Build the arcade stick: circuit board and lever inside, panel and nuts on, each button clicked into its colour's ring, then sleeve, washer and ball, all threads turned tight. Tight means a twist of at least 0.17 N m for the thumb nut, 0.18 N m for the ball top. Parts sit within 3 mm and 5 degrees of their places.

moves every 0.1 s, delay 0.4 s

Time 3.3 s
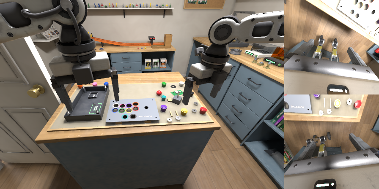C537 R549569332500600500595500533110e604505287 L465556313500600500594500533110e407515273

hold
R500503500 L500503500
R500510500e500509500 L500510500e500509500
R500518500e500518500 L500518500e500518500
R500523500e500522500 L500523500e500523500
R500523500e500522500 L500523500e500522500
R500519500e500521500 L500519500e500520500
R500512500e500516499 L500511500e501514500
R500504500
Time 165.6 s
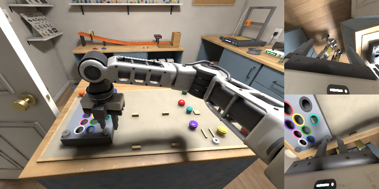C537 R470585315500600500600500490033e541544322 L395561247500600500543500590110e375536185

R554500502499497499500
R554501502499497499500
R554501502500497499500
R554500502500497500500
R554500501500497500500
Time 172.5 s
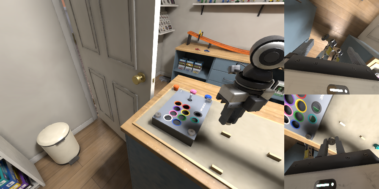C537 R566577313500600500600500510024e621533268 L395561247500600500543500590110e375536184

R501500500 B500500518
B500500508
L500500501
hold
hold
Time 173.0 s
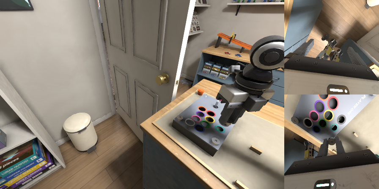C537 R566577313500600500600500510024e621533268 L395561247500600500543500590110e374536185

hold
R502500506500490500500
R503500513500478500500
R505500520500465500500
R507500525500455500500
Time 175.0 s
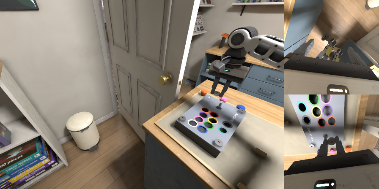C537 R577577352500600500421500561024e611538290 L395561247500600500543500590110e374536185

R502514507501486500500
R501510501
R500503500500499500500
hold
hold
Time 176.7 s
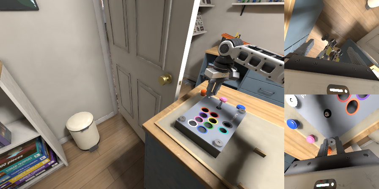C537 R581588365500600500402500481024e604542298 L395561247500600500543500590110e374536185

hold
R500501500500525500500
R499501500500550500500
R499501500500559500500
R499501500500559500500e500497501
R499501500500560500500
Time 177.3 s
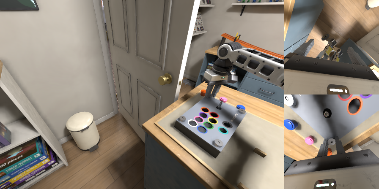C537 R581591365500600500402500481024e605542297 L395561247500600500543500590110e374536185

R499501500500560500500
R500501500500560500500
R500501501500560500500
R500501501500560500500
R500501501500560500500
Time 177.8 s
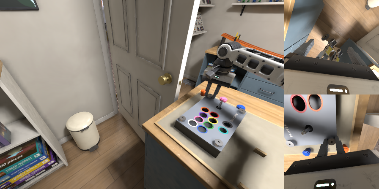C537 R581591365500600500433500575024e605542297 L395561247500600500543500590110e374536185

R500501501500560500500
R500501500500560500500
R500501500500560500500e500498501
R500501500500560500500
R501501500501560500500
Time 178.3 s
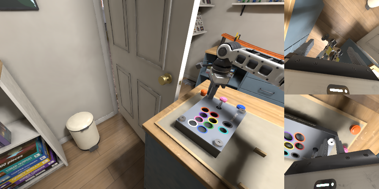C537 R581591366500600500538500592024e604543298 L395560247500600500543500590110e374536185

R501501500500560500500
R501501500500560500500
R501501500500560500500
R501501500500560500500e501498499
R500501500500561500500
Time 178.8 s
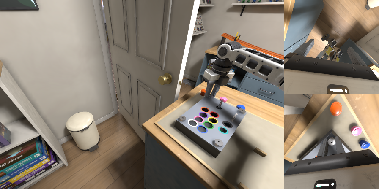C537 R581591366500600500600500506024e604543298 L395560247500600500543500590110e374536185

R500501499500561500500
R500501499500560500500
R500501499500560500500
R500501499500560500500
R500501499500560500500
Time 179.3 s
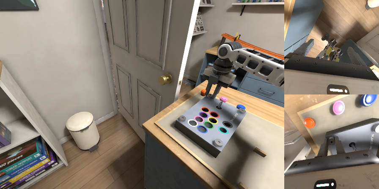C537 R581591366500600500558500418024e604543298 L395560247500600500543500590110e374536185

R500501499500556500500e500499501
R500501500500535500500
hold
R500501500500502500500
hold
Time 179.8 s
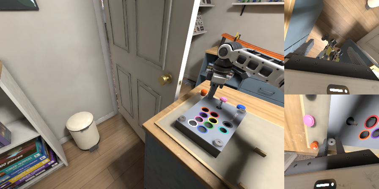C537 R581591365500600500442500419024e604544297 L395560247500600500543500590110e374536185

hold
R500501500500500500510
R500501500500500500508
hold
hold
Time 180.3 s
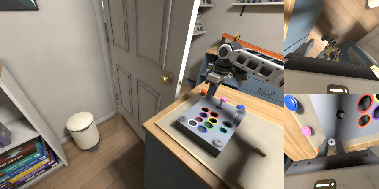C537 R581591365500600500419500441024e604544297 L395560247500600500543500590110e374536185

R500500500500495500500
R500500500500475500500
R499500501500453500500
R499499501500442500500
R500500500500440500500
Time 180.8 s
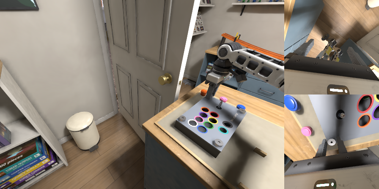C537 R581591365500600500420500440032e604544297 L395560247500600500543500590110e374536185

R500500500500440500500
R500500500500440500500e501497499
R500500500500440500500
R500500500500440500500
R500500500500440500500
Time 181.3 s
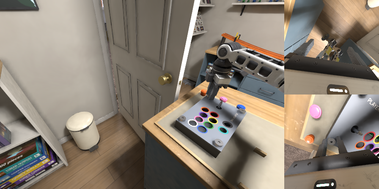C537 R581591365500600500498500400032e604544298 L395560247500600500543500590110e374536185

R500500500500440500500
R500500500500441500500
R500500500500441499500e500496501
R500500500500440499500
R500499500500440500500
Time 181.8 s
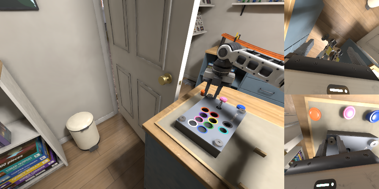C537 R581591365500600500584500446032e604544297 L395561247500600500543500590110e374536185

R500500500499440500500
R501500500499440500500
R500500500500440500500
R500500500500440500500
R500500500500440500500
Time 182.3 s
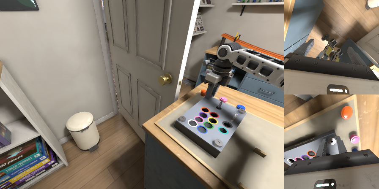C537 R581591365500600500586500552032e605543297 L395561247500600500543500590110e374536185

R500501500500440500500e501495500
R500501500500440500500
R500499500500440500500
R500500500500440500500
R500500500500440500500
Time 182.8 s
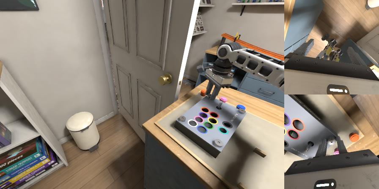C537 R581591365500600500480500598032e604544298 L395561247500600500543500590110e374536185

R500500500500441500500
R500500500500445500484
R500500500500465500500
R500500500500487500500
hold
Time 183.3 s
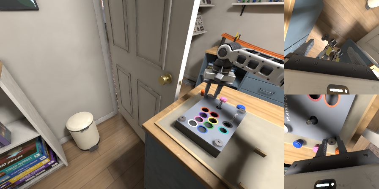C537 R581591365500600500403500524032e604542298 L395561247500600500543500590110e374536185

R500500500500504500500
R500500500500525500491
R500500500500548500500
R500500500500558500500e500499500
R500500500500560500500
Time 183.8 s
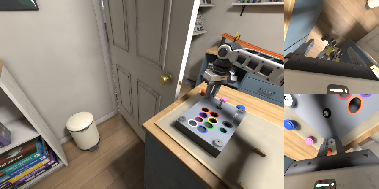C537 R581591365500600500402500483024e604542298 L395561247500600500543500590110e374536185

R500500500500560500500
R500500500500560500500
R500500500500560500500
R500500500500560500500e500498501
R500500500500560500500
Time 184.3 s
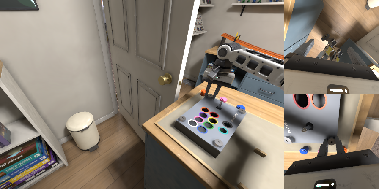C537 R581591365500600500426500568023e604543298 L395561247500600500543500590110e374536185

R500500500500560500500
R500500500500560499500
R500500500500560499500
R500500500500560500500
R500500500501560500500
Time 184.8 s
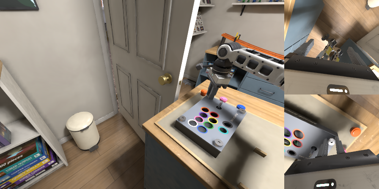C537 R581591366499600500529500596023e604543298 L395561247500600500543500590110e374536185

R500500500501560500500e501498500
R500500499500560500500
R500500499500560500500
R500500499500560500500
R500500500500560500500
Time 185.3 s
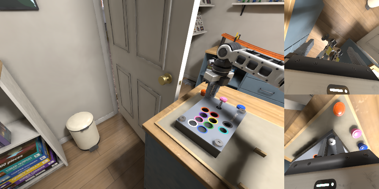C537 R581591366500600500599500515023e604544298 L395560247500600500543500590110e374536185

R500500500500560500500
R500500500500560500500e500499500
R500500500500560500500
R500500500500560500500
R499500500500560500500
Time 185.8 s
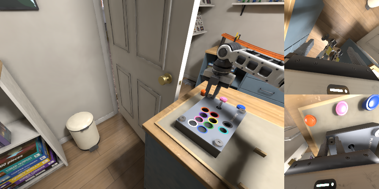C537 R581591366500600500557500418023e604544298 L395560247500600500543500590110e374536185

R499500500500560500500
R500500500500556500500e500497501
R500500500500535500500
R500500500500513500500
hold
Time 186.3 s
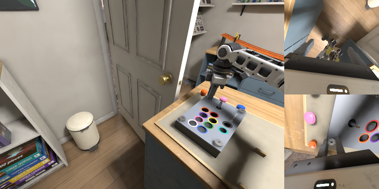C537 R581591365500600500450500413023e604545298 L395561247500600500543500590110e374536185

hold
R500500500500500500510
R500500500500500500508
hold
hold
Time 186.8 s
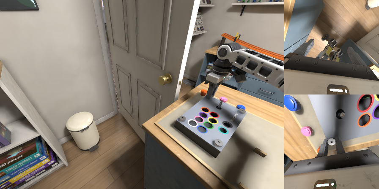C537 R581591365500600500419500442023e604544298 L395561247500600500543500590110e374536185

R500500500500496500500
R500500500500475500500
R500500500500453500500
R500500500500442500500
R500500500500440500500
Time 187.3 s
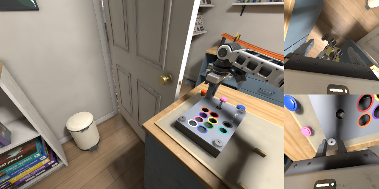C537 R581591365500600500419500441031e604544298 L395561247500600500543500590110e374536185

R500500500500440500500
R500500500500440500500
R500500500500440500500
R500500500500440500500e500498501
R500500500500440500500
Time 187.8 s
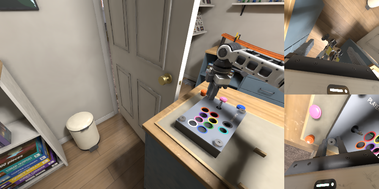C537 R581591365500600500486500401031e604544298 L395561247500600500543500590110e374536185

R500500500500440500500
R500500500500440500500
R500500500500440499500
R500500500500440499500e500496501
R499500500499440500500
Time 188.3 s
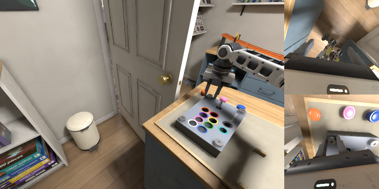C537 R581591365500600500589501454031e604544297 L395561247500600500543500590110e374536185

R500500500500441500500
R500500500500440500500
R501500500500440500500
R500500500500440500500
R500500500500440500500
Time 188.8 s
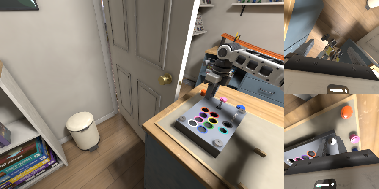C537 R581591365500600500580500560031e604543298 L395561247500600500543500590110e374536185

R500500500500440500500
R500500500500440500500e500497501
R500500500500440500500
R500500500500440500500
R500500500500440500500
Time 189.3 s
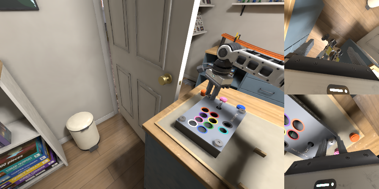C537 R581591365500600500480500598031e604543297 L395561247500600500543500590110e374536185

R500500500500440500500
R500500500500444500484
R500500500500465500500
hold
R500500500500498500500
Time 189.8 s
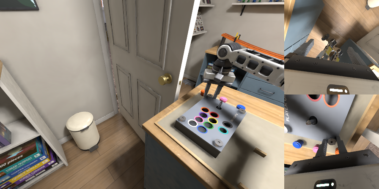C537 R581591365500600500406500535031e604543298 L395561247500600500543500590110e374536185

R500500500500504500500
R500500500500525500504e501497499
R500500500500548500500
R500500500500558500500
R500500500500559500500
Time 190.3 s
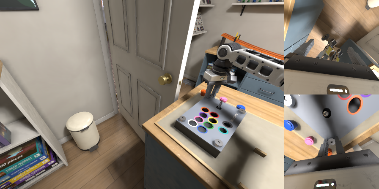C537 R581591365500600500401500483022e604543298 L395561247500600500543500590110e374536185

R500500500500560500500
R500500500500560500500
R500500500500560500500e500497501
R500500500500560500500
R500500500500560500500
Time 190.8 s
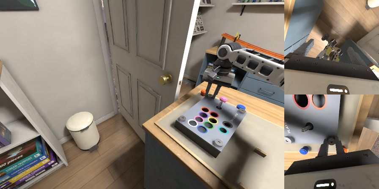C537 R581591365500600500419500559022e604543298 L395560247500600500543500590110e374536185

R500500500500560500500
R500500500500560500500
R500500500500560500500
R500500500500560500500
R500500500500560500500
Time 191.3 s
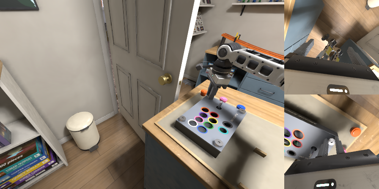C537 R581591366500600500529500596022e604543297 L395561247500600500543500590110e374536185

R500500499500560500500e500499501
R500500499500560500500
R500500499500560500500
R500500499500560500500
R500500500500560500500
